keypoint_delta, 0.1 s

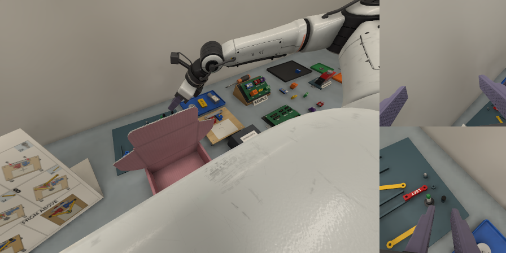R -72 389 396, -51 85 16, 32 1 95, 29. L -425 -4 68, 11 28 95, 98 13 -15, 128. Base. Head -30 54. Camera 509, 0 81 58, 100 0 0

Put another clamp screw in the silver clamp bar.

R448511498504502490496502492 L500500500500499500500499500 B500500500
